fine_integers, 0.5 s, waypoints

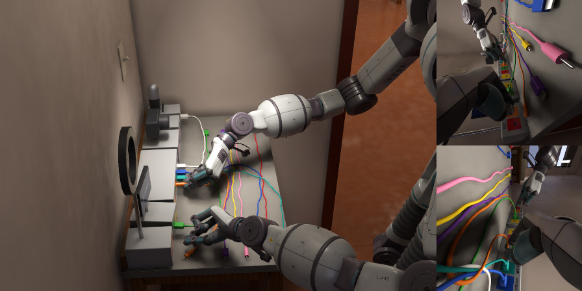R 729 33 41, 81 25 -54, -23 97 10, 0, tips 21 46 153, 26 66 155, 9 56 79. L 659 277 49, 84 20 -50, -29 95 -11, 0, tips 20 -44 153, 27 -60 154, 9 -54 85. Base. Camera 327 1274 1084, 19 -80 -57, -98 -21 -4
72883,3347,4127,-1942,21375,2454,0,2135,4636,15268,2610,6571,15514,875,5563,7911,65918,27733,4917,-3789,20637,621,0,1972,-4434,15250,2708,-6016,15382,897,-5435,8470,0,0,0

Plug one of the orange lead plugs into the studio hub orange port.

74262,3572,4098,-1926,21328,2453,53,2529,7893,13866,3139,3173,13813,879,5533,7930,65995,27727,4699,-3788,20661,623,0,2065,-4705,15176,2633,-6345,15486,899,-5505,8415,43,3,5
